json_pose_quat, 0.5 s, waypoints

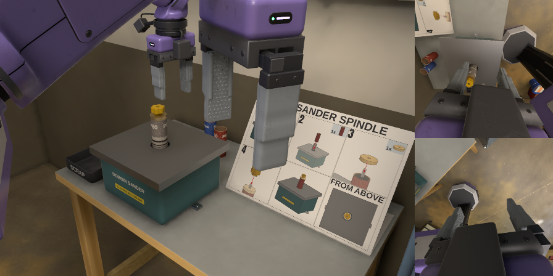R 405 -425 476, 0 0 -100, 0 -100 0, 94. L 487 40 351, 0 0 -100, -95 -32 0, 62. Base. Camera 255 -694 624, 35 82 -46, 92 -39 1
{"right": {"position": [0.405, -0.425, 0.476], "rotation": [0.001, -1.000, 0.000, 0.000], "gripper": 0.094}, "left": {"position": [0.487, 0.040, 0.351], "rotation": [0.002, 0.814, -0.581, 0.002], "gripper": 0.062}, "base": [0.000, 0.000, 0.000]}

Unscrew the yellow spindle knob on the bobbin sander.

{"left": {"position": [0.484, 0.088, 0.336], "rotation": [-0.001, 0.339, -0.941, -0.001]}}
